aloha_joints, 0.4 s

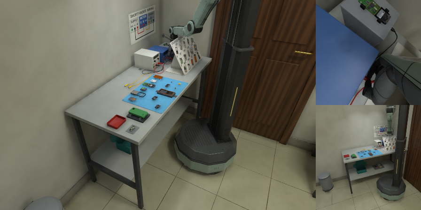R joints 75 26 51 1 -82 58, 259 -482 836, 41 50 -76, -54 -54 -65, 0, tips 23 43 128, 25 66 131, 8 54 76, -13 52 67. Torso joints 837. Base. Camera 706 1368 1668, -14 -80 -59, -98 18 -1
[1.311, 0.452, 0.898, 0.020, -1.425, 1.004, 0.00, 0.023, 0.043, 0.128, 0.025, 0.066, 0.131, 0.008, 0.054, 0.076, -0.013, 0.052, 0.067, 0.837, 0.000, 0.000, 0.000]

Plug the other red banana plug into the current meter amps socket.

[1.303, 0.477, 0.854, 0.018, -1.403, 1.014, 0.00, 0.026, 0.061, 0.119, 0.029, 0.048, 0.118, 0.008, 0.053, 0.076, -0.013, 0.052, 0.067, 0.837, 0.000, 0.000, 0.000]
